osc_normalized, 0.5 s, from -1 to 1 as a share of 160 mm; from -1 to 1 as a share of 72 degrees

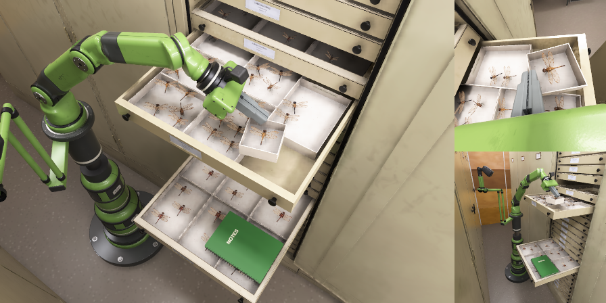R 552 -398 594, 71 -39 -59, -49 -87 0, 0. Camera 380 -863 1202, 10 55 -83, 98 -19 -1

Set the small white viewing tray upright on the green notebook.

[-0.292, -0.288, -0.003, -0.001, 0.000, 0.014, 1.00]
